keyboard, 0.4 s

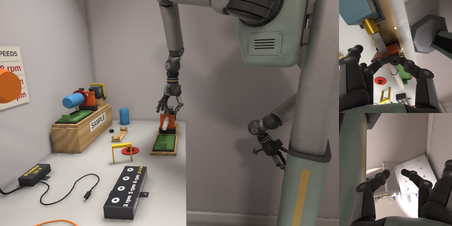R 563 525 915, 60 78 -20, 46 -14 88, 25, tips 0 -22 145, 23 102 129, 0 21 146, -23 101 131. L 15 282 1053, 0 100 -1, 87 0 -49, 18, tips 0 18 144, 23 -78 145, 0 -18 145, -23 -78 145. Base. Camera 1241, 0 27 96, 100 1 0

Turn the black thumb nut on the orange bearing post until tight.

L> r1 e1 x14 thumb 0 26 18 middle 0 -34 34
